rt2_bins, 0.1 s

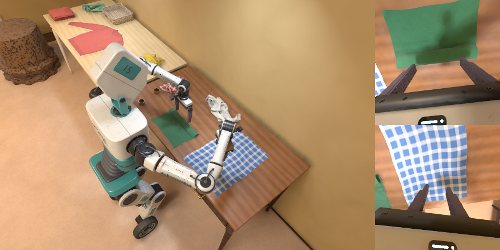R 441 -386 932, 0 1 -100, -33 -94 0, 50. L 500 39 862, 0 0 -100, 4 100 0, 128. Base. Camera -216 -845 2118, 42 49 -77, 78 -62 3

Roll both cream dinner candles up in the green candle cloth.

0 128 128 128 128 128 128 155 128 128 124 128 128 128 0 128 128 128
